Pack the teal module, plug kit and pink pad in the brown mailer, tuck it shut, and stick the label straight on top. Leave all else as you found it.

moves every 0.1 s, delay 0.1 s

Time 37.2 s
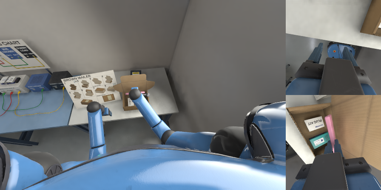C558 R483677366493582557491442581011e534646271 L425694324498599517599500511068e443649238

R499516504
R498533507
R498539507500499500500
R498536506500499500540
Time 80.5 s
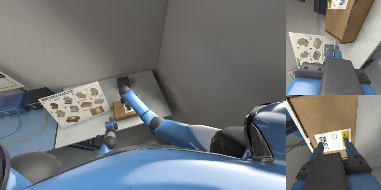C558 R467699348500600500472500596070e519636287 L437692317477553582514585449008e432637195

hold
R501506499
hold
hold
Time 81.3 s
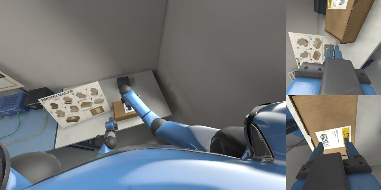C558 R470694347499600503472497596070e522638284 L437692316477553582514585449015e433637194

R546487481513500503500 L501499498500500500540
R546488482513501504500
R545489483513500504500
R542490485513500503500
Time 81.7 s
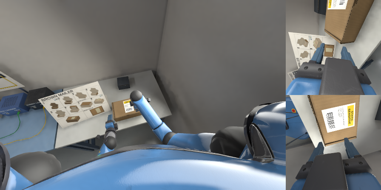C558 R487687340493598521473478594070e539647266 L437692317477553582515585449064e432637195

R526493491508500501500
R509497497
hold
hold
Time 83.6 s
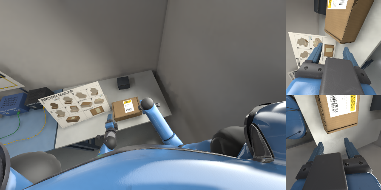C558 R499684335491594532474466591070e549649253 L437692316477553582515585449070e432637194

done
